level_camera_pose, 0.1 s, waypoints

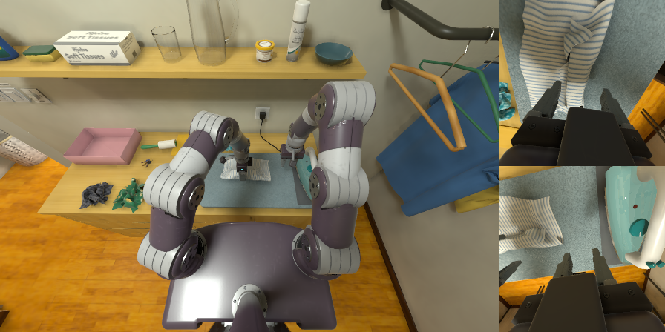R 182 663 437, 0 100 1, 100 0 0, 40. L -35 751 444, 0 100 0, -1 0 -100, 76. Base. Head 0 57. Camera 1725, 0 84 54, 100 0 0
R546666359500600501600500500040 L491688361500600500499500400076 B500500500 E500500

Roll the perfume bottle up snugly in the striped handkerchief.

R546666359500600500600500500040 L492694362500600500501500400076 B500499500 E500499
